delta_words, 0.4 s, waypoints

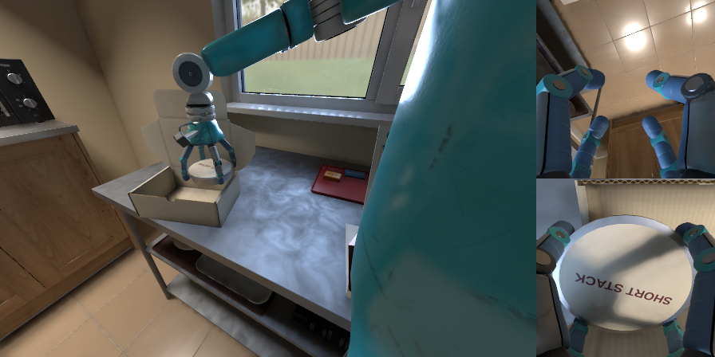R -148 212 414, 0 100 0, -57 0 82, 110, tips 0 -63 124, 61 0 124, 0 61 124, -61 0 124. L -304 91 -55, -6 100 4, -5 4 -100, 52, tips 0 33 123, 33 0 123, 0 -33 123, -33 0 123. Base. Head -56 30. Camera 339, 0 50 87, 100 0 0

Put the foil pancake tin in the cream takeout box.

R left 70 down 10 away 20 tipaway 0 close 15t500507502i488498502m500488502r513498502 L up 1 tipaway 0i501500500m500499500r499500500 B500500500
